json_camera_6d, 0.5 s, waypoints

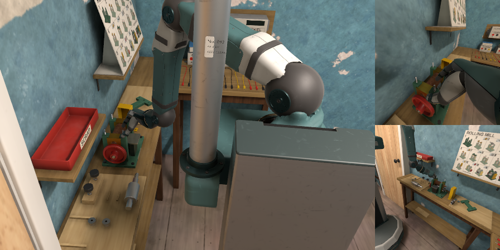R -237 17 1210, -67 61 42, -9 -63 77, 27, tips 15 18 125, 15 76 126, 6 43 75. Base. Camera 890, 2 -81 -58
{"arm": {"position": [-0.237, 0.017, 1.210], "rotation": [-0.734, -0.477, -0.482, -0.094, -0.632, 0.769], "gripper": 0.027, "thumb": [0.015, 0.018, 0.125], "index": [0.015, 0.076, 0.126], "middle": [0.006, 0.043, 0.075]}, "base": [0.000, 0.000, 0.000]}

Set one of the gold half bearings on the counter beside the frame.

{"arm": {"position": [-0.292, 0.020, 1.221], "rotation": [-0.629, -0.615, -0.475, -0.044, -0.581, 0.812], "gripper": 0.027, "thumb": [0.015, 0.017, 0.125], "index": [0.015, 0.076, 0.126], "middle": [0.006, 0.043, 0.075]}, "base": [0.000, 0.000, 0.000]}
